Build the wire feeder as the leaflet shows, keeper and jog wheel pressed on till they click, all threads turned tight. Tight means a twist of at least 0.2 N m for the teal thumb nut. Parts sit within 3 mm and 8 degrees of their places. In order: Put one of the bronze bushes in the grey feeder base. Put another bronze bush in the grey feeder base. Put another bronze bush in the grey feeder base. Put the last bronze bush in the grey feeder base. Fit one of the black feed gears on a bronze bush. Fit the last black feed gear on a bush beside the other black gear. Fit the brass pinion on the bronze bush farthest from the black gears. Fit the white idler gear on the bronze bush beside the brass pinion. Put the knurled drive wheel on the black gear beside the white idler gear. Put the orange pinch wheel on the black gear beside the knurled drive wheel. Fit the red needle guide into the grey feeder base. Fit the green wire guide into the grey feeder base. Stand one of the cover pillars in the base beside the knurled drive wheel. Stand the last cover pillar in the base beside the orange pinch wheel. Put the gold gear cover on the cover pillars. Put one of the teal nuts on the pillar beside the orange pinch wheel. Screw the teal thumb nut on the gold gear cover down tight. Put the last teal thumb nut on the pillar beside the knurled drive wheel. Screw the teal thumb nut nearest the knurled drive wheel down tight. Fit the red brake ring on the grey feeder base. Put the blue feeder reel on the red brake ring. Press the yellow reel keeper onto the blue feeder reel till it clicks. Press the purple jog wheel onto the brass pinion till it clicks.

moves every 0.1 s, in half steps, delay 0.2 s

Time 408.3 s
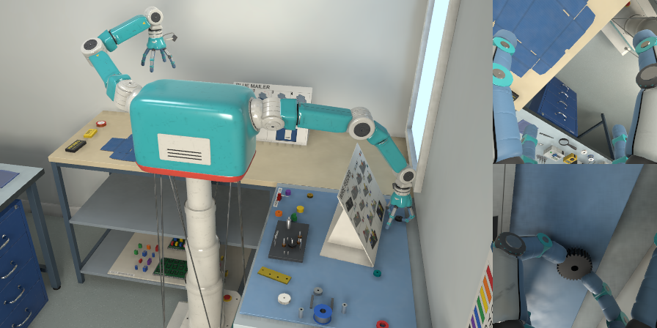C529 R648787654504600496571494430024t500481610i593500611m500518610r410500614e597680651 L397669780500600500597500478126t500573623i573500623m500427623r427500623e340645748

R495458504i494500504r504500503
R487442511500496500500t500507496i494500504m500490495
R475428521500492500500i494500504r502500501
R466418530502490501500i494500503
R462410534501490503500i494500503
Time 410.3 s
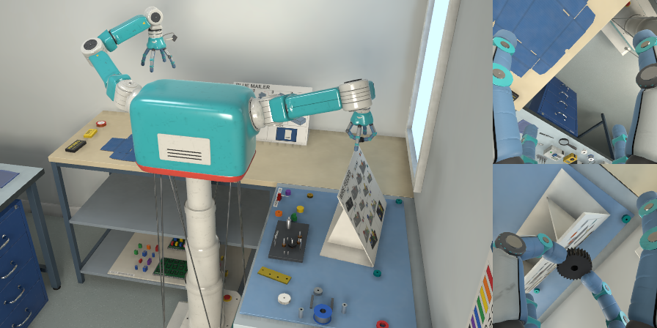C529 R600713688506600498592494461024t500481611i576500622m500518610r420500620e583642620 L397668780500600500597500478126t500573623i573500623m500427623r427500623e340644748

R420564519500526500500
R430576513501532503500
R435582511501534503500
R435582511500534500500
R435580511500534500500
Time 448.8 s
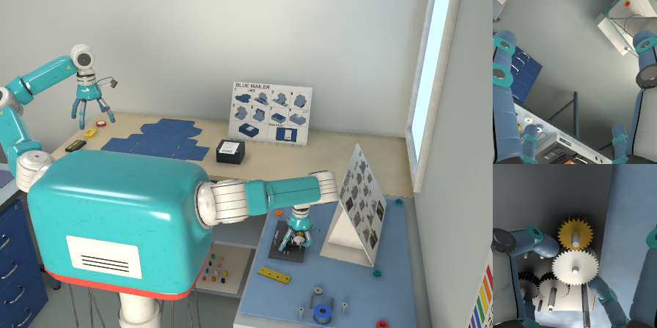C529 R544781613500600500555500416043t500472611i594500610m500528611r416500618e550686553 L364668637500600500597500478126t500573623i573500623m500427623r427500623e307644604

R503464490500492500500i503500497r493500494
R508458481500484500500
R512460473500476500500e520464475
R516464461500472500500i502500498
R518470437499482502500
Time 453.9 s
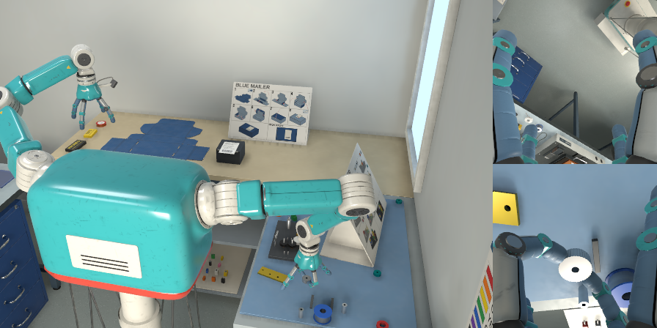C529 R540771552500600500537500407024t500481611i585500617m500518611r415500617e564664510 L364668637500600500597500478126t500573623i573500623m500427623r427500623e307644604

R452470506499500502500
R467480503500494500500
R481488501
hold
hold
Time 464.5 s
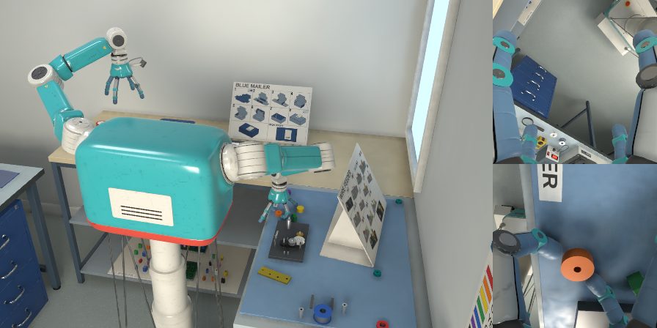C529 R528787663500600500561500420030t500479611i596500609m500522611r407500612e557693610 L378669691500600500597500476126t500573623i573500623m500427623r427500623e321644660

Rt500499500m500499500
Rt500501498i499500501m500496497r497500497
Rt500503497i496500503m500492495r499500500
Rt500506496i495500504m500490494r503500502
R501496498i495500504r505500504
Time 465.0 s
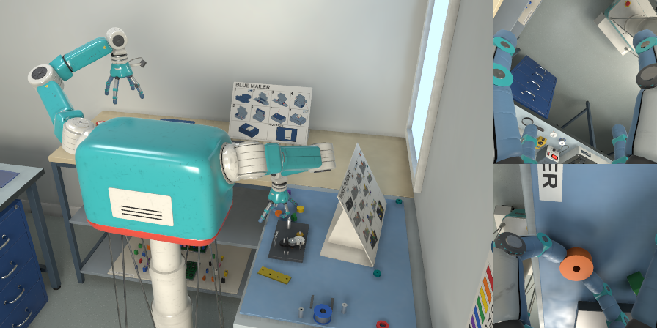C529 R528787663500600500561500420025t500481610i595500609m500519610r407500612e557693610 L378669691500600500597500476126t500573623i573500623m500427623r427500623e321644660

R499490497t500507497i495500504m500491496r505500504
R499480497i495500504r506500504
R497470489i494500504m500490495r504500503
R492462476i494500504r503500502
R487456455500502500500i494500504r503500502
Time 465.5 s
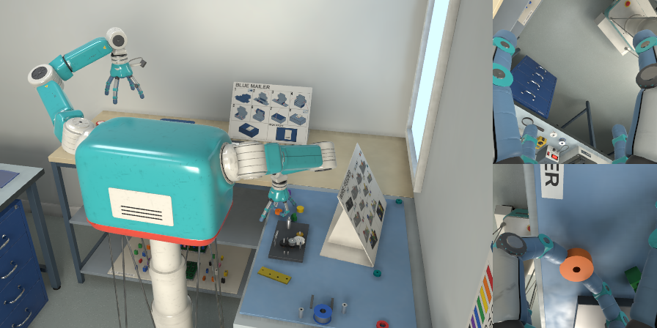C529 R527783662500600500561500420024t500482611i587500615m500519611r414500617e559691609 L378669691500600500597500476126t500573623i573500623m500427623r427500623e321644660

R484454438500508500500t500506496i494500503r501500501
R489460420500524500500i494500503r501500501
R495468408500540500500
R504478401498552499500i495500502r500500499
R509484399497560501500
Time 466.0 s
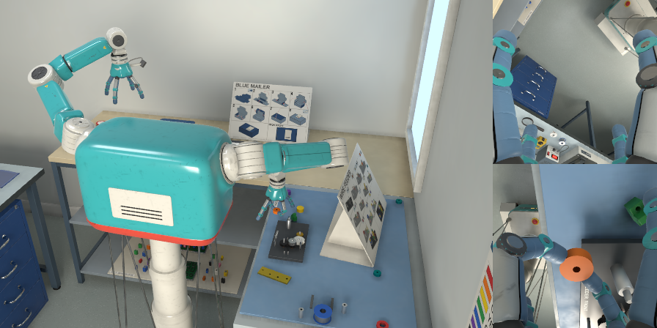C529 R525773644500600500546500411024t500482611i579500620m500519611r416500618e568683598 L378669691500600500597500476126t500573623i573500623m500427623r427500623e321644660

R512484403499558502500r500500499e530476428
R513482405500552500500r505500503
R512482414498542499500
R511484425498530499500r506500503
R509486442500518500500
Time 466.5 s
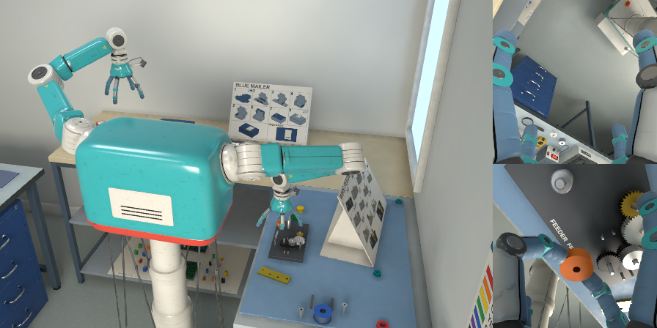C529 R528769616500600500495500400024t500482611i575500621m500519611r420500620e575677579 L378668691500600500597500476126t500573623i573500623m500427623r427500623e321644660

R508488459500510500500
R504492479r502500501
hold
R501498498
hold
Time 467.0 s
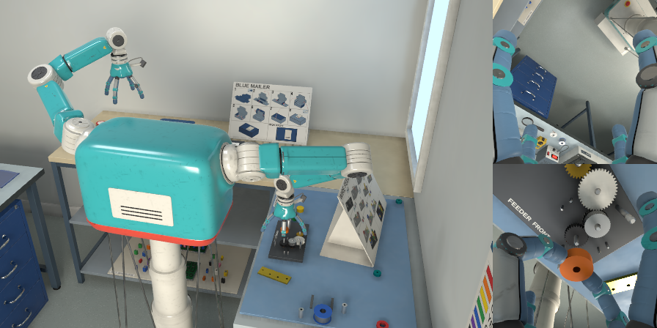C529 R530767609500600500488500401024t500482611i575500621m500519611r425500622e576673571 L378669691500600500597500476126t500573623i573500623m500427623r427500623e321644660

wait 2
R498508499
R498516499
R501522498
R501524498
R499522497
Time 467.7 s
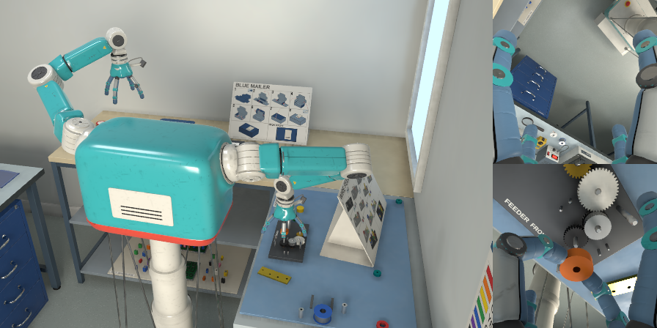C529 R530770609500600500489500401024t500482611i575500621m500519611r425500622e576676571 L378669691500600500597500476126t500573623i573500623m500427623r427500623e321644660

R498514499
R500510500
R500508500
R499508497
R499510497
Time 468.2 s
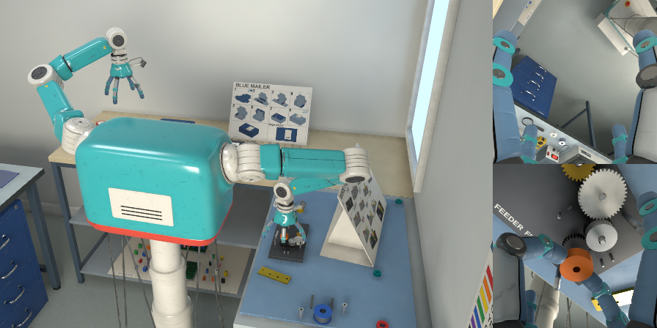C529 R530775609500600500488500401024t500482611i575500621m500519611r425500622e576679572 L378669691500600500597500476126t500573623i573500623m500427623r427500623e321644660

R500514500
R500516500e497510510
R499512497
R500504500
hold
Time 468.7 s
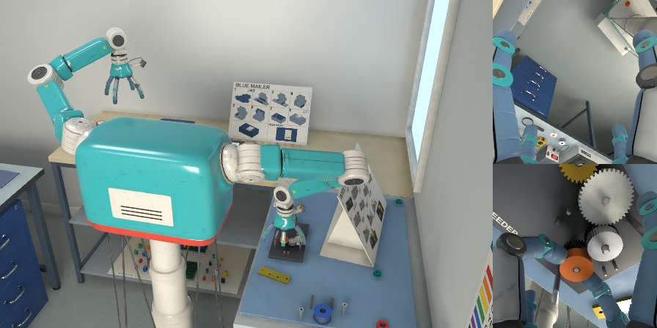C529 R530779609500600500488500401024t500482610i575500621m500519611r425500622e575682574 L378669691500600500597500476126t500573623i573500623m500427623r427500623e321644660

hold
Rt500504498m500492496
Rt500502499m500497499
Rt500499500m500501500
Rt500498500m500502500
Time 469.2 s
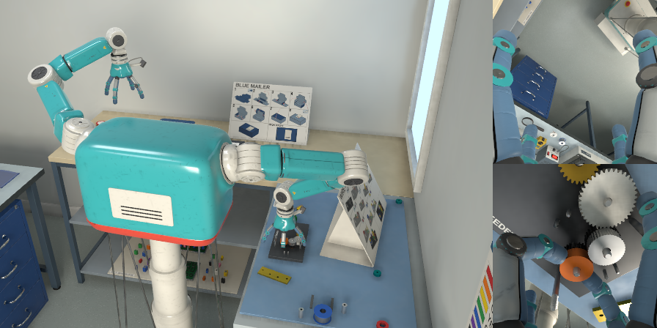C529 R530780609500600500488500401024t500482611i575500621m500519611r425500622e575682574 L378668691500600500597500476126t500573623i573500623m500427623r427500623e321644660

Rt500496500m500503500
Rm500503500
Ri503500499r497500499
R499498497t500499500i511500494r489500494
Ri514500492m500501500r488500493
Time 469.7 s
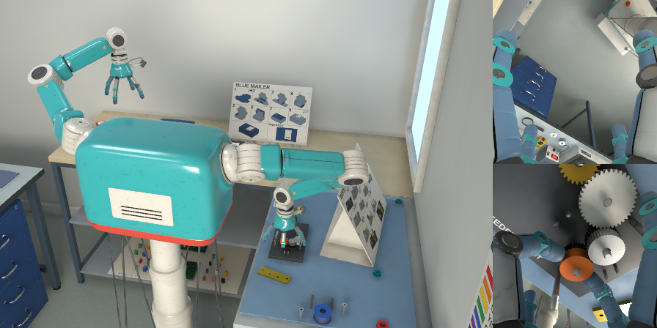C529 R530779609500600500488500401032t500477611i576500621m500522611r424500622e575682574 L378669691500600500597500476126t500573623i573500623m500427623r427500623e321644660

Rr489500493
R500496500i509500494r489500492
R500486500i507500495r491500493
R499474502r493500494
R498466517i505500496
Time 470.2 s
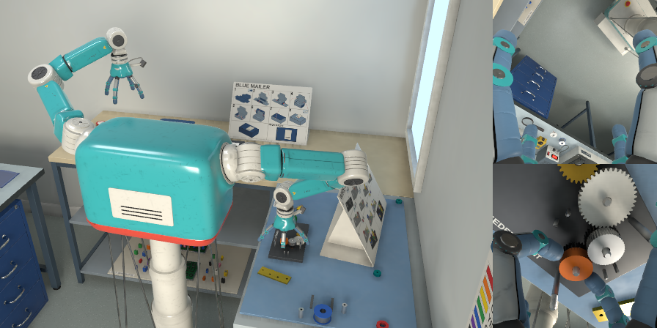C529 R530779609500600500488500401033t500477611i590500613m500523611r409500613e575681573 L378669691500600500597500476126t500573623i573500623m500427623r427500623e321644660

R500464540500498500500
R500472570
R500486588
R504494597500504500500e484510562
R506498598500510500500e482510562
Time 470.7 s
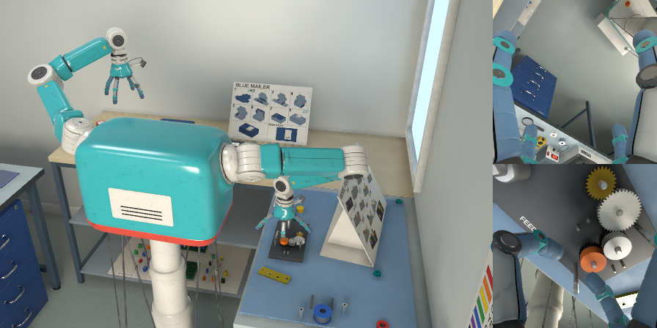C529 R530772620500600500489500401033t500477611i596500609m500523611r404500608e574679581 L378668691500600500597500476126t500573623i573500623m500427623r427500623e321644660

R508498598500514500500
R509500597500516500500
R509502597503516499500
R507502596503516499500
R504502597501516498500
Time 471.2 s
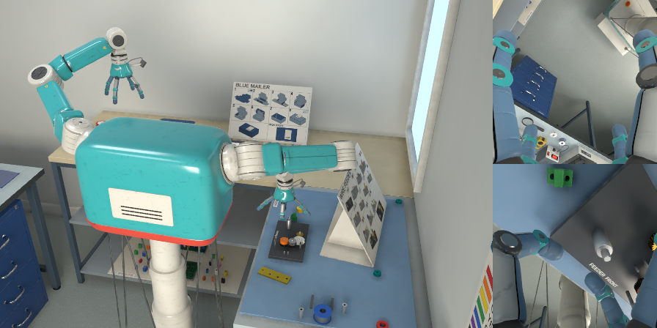C529 R532772650500600500477500403033t500477611i596500608m500523611r404500608e568684597 L378669691500600500597500476126t500573623i573500623m500427623r427500623e321644660

R503502596501514498500
R502502598501510498500
R499504594501508498500
R496504588503508499500
R498504575503506499500
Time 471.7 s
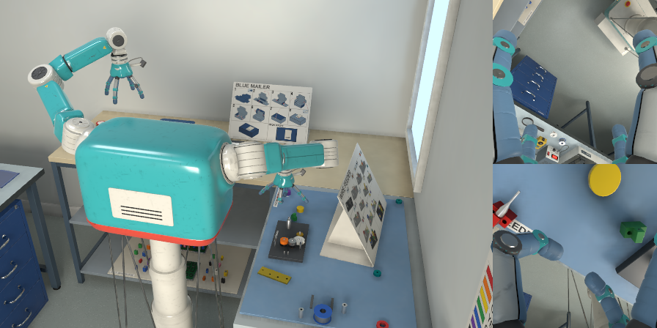C529 R532773677500600499465499406033t500477611i596500608m500523611r404500608e554690615 L379669691500600500597500476126t500573623i573500623m500427623r427500623e321644660

R498500557501504498500
R500500540501504498500
R499498520
hold
R501496498
